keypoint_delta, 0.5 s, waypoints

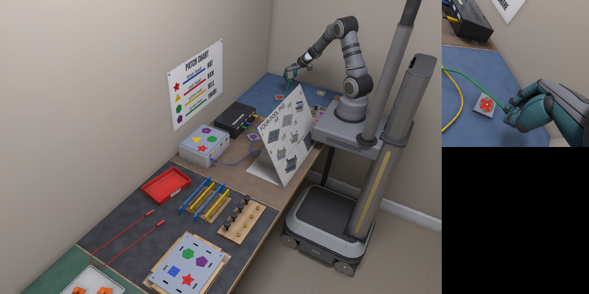R 386 978 1758, -3 100 3, -97 -4 24, 5, tips 13 29 104, 21 45 105, 6 47 105. Base. Camera 1093, 0 64 77, 100 1 0

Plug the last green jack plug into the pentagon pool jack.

R455424375466497535476494509t502522491i496489495m499489495 B500500500
